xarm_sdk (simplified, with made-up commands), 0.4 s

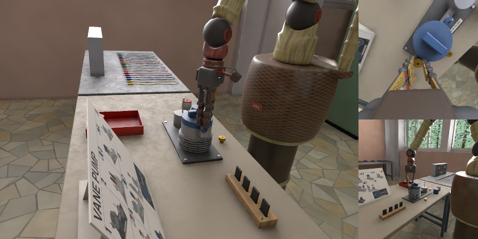R 557 75 153, 0 0 -100, -93 -37 0, 24. Base. Camera 1084 655 515, -53 -73 -43, -83 56 7
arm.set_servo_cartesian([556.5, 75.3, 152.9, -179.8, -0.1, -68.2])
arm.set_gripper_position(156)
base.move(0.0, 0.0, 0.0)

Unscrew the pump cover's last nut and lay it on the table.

arm.set_servo_cartesian([557.3, 74.9, 153.3, -180.2, -0.6, -11.8])
arm.set_gripper_position(1)
base.move(0.0, -0.2, 0.0)
